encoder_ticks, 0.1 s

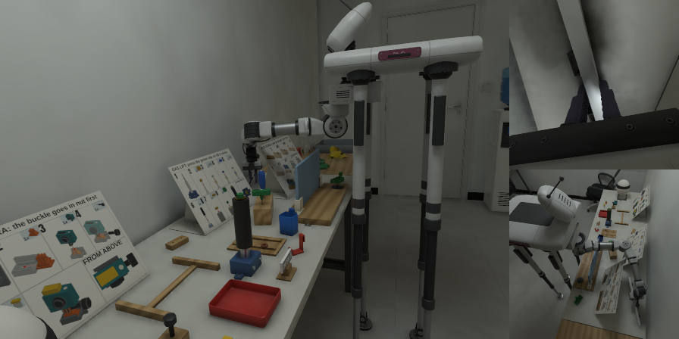R joints -20 90 108 88 89 72 7, 752 -212 20, 0 0 -100, -96 -26 1, 19. Torso joints 658. Base. Camera -23 1452 517, 41 -89 -23, -91 -40 -7
1818,3077,3272,3050,3056,2871,2130,19,658,0,0,2048

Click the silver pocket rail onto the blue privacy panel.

1816,3084,3266,3054,3049,2876,2130,0,658,0,0,2048
